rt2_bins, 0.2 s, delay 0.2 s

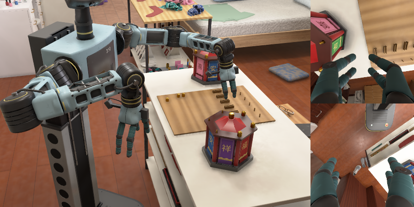R 386 -276 314, 0 0 -100, 0 100 0, 112, tips 19 -66 131, 19 66 131, -19 66 131, -19 -66 131. L 561 321 209, 17 7 -98, -38 93 0, 27, tips 18 22 131, 19 -22 131, -19 -22 131, -19 22 131. Base. Camera 814 -1062 979, -35 78 -51, 92 40 -1

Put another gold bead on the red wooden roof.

0 128 128 128 128 128 128 0 128 128 128 128 128 128 128 128 128 128 128 128 101 152 116 128 128 135 193 128 128 128 128 128 128 128 128 128 128 128 128 128 128 128
